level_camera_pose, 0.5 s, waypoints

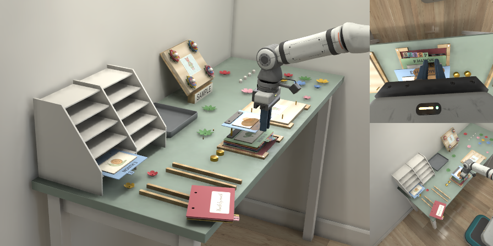R 271 739 1731, -1 100 0, -46 0 -89, 16. Base. Camera 823, 1 39 92, 100 -3 0
R568685683499600500454500411016 B500500500

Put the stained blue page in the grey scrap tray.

R568685683499600500454500411000 B571500500
